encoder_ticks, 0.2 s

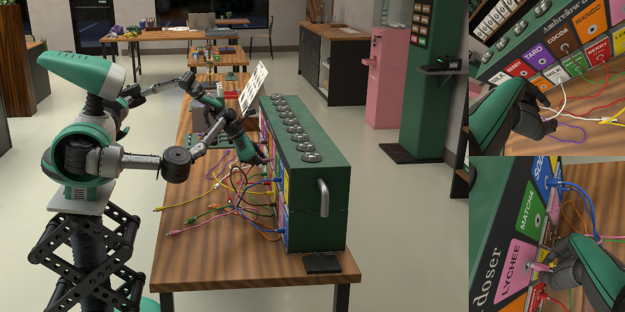R joints 86 0 -68 68 35 -98 169, 654 59 199, 67 40 -63, 1 -85 -53, 2, tips 14 35 125, 15 60 126, 7 45 63, -10 43 55, -22 42 51. L joints 96 84 -67 123 73 -83 49, 470 331 263, 0 0 -100, -98 -18 0, 13, tips 15 -27 124, 15 -67 126, 6 -44 74, -10 -40 66, -21 -39 60. Torso joints 227. Base. Camera 452 -1653 875, 5 93 -36, 100 -6 -2
3029,2052,1275,2818,2450,936,3975,2,14,35,125,15,60,126,7,45,63,-10,43,55,-22,42,51,3139,3000,1290,3445,2881,1102,2600,13,15,-27,124,15,-67,126,6,-44,74,-10,-40,66,-21,-39,60,227,0,0,2048

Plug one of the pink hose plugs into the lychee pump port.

3024,2060,1276,2844,2448,922,3985,0,24,68,109,22,27,111,7,45,63,-10,43,56,-21,41,51,3139,3001,1290,3447,2882,1102,2600,13,15,-27,124,15,-67,125,6,-44,74,-10,-41,66,-21,-39,60,227,0,0,2048
